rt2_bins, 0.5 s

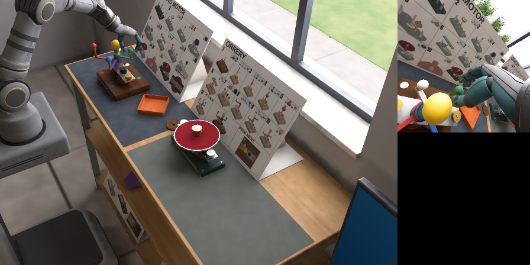R 530 192 161, 0 0 -100, 92 -39 0, 32, tips 13 17 105, 20 62 105, 6 62 105. Base. Camera 2 -1208 1043, 38 64 -66, 86 -51 0

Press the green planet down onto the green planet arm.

0 128 128 128 128 128 128 210 128 134 128 128 123 128 128 121 128 128 128 128
